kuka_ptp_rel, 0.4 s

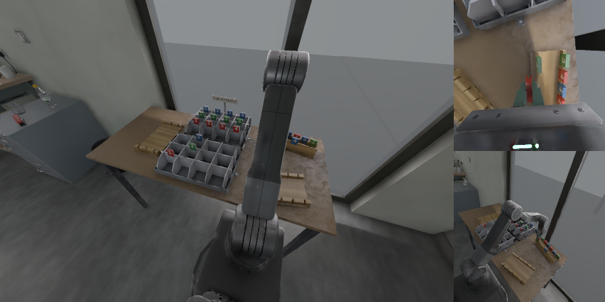R joints -5 49 62 0 69 -75, 678 -15 147, 0 0 -100, 98 -18 0, 10. Torso joints 448. Base. Head 19 46. Camera -91 26 691, 66 23 -72, 33 -95 0

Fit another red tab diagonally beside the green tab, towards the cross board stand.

PTP_REL {A1 -7.34, A2 -7.60, A3 13.66, A4 0.33, A5 -6.20, A6 5.01}
GRIP(0.5)
